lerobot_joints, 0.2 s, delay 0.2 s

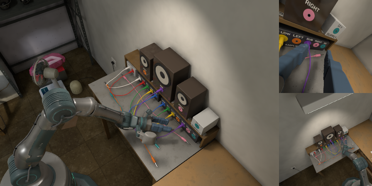R joints -11 34 111 45 -44 134, 749 10 116, 89 -33 -32, -22 -92 34, 47. Torso joints 23. Base. Camera 456 -517 1167, 16 60 -78, 95 -30 -3
{"j1.pos": -10.5, "j2.pos": 34.1, "j3.pos": 111.4, "j4.pos": 45.0, "j5.pos": -43.7, "j6.pos": 134.3, "grip.pos": 52, "t1.pos": 23.4, "forward.pos": 0.0, "left.pos": 0.0, "turn_left.pos": 0.0}

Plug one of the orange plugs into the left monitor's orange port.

{"j1.pos": -16.7, "j2.pos": 34.5, "j3.pos": 108.6, "j4.pos": 79.5, "j5.pos": -57.3, "j6.pos": 126.3, "grip.pos": 52, "t1.pos": 23.4, "forward.pos": 0.0, "left.pos": 0.1, "turn_left.pos": 0.0}
